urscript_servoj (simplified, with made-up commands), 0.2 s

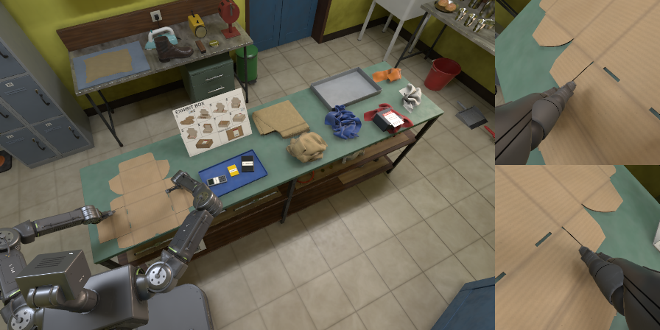R joints 95 49 -124 82 91 -48 27, 547 -305 847, -40 -5 -92, 91 12 -40, 25, tips 47 87 62, 22 120 81, 3 130 84, -15 123 81, -34 103 72. L joints 97 27 -125 98 76 -56 86, 494 96 847, -40 -5 -92, -91 -12 40, 26, tips 47 -87 62, 23 -121 81, 4 -130 84, -15 -121 82, -33 -101 74. Torso joints 726. Base. Camera -170 -461 2177, 51 -15 -85, -30 -96 -1
right: servoj([1.6597, 0.8493, -2.1644, 1.4383, 1.5912, -0.8439, 0.4697])
right: rq_move(175)
right: set_thumb([0.047, 0.087, 0.062])
right: set_index([0.022, 0.120, 0.081])
right: set_middle([0.003, 0.130, 0.084])
right: set_ring([-0.015, 0.123, 0.081])
right: set_little([-0.034, 0.103, 0.072])
left: servoj([1.6908, 0.4685, -2.1768, 1.7186, 1.3259, -0.9750, 1.4952])
left: rq_move(174)
left: set_thumb([0.047, -0.087, 0.062])
left: set_index([0.023, -0.121, 0.081])
left: set_middle([0.004, -0.130, 0.084])
left: set_ring([-0.015, -0.121, 0.082])
left: set_little([-0.033, -0.101, 0.074])
set_torso([0.726])
set_base([0.000, 0.000, 0.0000])

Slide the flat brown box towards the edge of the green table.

right: servoj([1.6672, 0.9399, -2.1518, 1.5834, 1.4934, -0.8673, 0.5539])
right: rq_move(178)
right: set_index([0.022, 0.120, 0.082])
right: set_middle([0.003, 0.128, 0.087])
right: set_ring([-0.015, 0.124, 0.081])
right: set_little([-0.033, 0.103, 0.072])
left: servoj([1.7056, 0.4993, -2.1912, 1.8410, 1.2683, -0.9930, 1.5950])
left: rq_move(178)
left: set_index([0.022, -0.120, 0.082])
left: set_middle([0.004, -0.128, 0.087])
left: set_little([-0.033, -0.103, 0.071])
set_base([0.000, 0.000, -0.0001])
